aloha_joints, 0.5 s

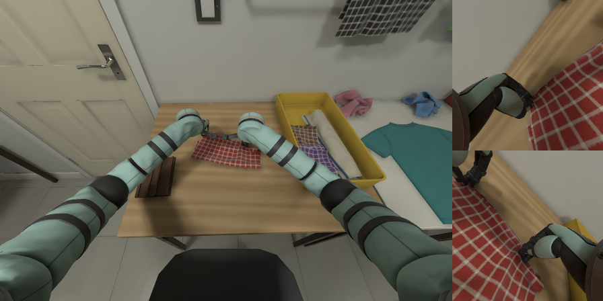R joints 51 20 -40 87 48 -106 93, 565 -76 22, -6 1 -100, 98 -17 -6, 0, tips 11 48 102, 18 38 104, 4 32 102. L joints 52 21 -37 76 42 -78 59, 622 88 10, 4 0 -100, -99 14 -4, 0, tips 11 -38 100, 15 -48 103, 4 -48 102. Torso joints 235. Base. Head 0 46. Camera 142 -1 551, 59 0 -80, 0 -100 0
[0.904, 0.374, -0.643, 1.322, 0.732, -1.364, 1.034, 0.00, 0.011, -0.038, 0.100, 0.015, -0.048, 0.103, 0.004, -0.048, 0.102, 0.884, 0.344, -0.693, 1.513, 0.833, -1.858, 1.622, 0.00, 0.011, 0.048, 0.102, 0.018, 0.038, 0.104, 0.004, 0.032, 0.102, 0.235, 0.000, 0.000, 0.000, -0.001, 0.799]

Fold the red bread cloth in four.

[0.894, 0.378, -0.643, 1.334, 0.733, -1.374, 1.039, 0.00, 0.017, -0.060, 0.089, 0.016, -0.028, 0.095, 0.003, -0.040, 0.100, 0.886, 0.343, -0.693, 1.510, 0.834, -1.858, 1.621, 0.00, 0.018, 0.073, 0.086, 0.015, 0.018, 0.092, 0.005, 0.026, 0.098, 0.235, 0.000, 0.000, 0.000, -0.001, 0.799]
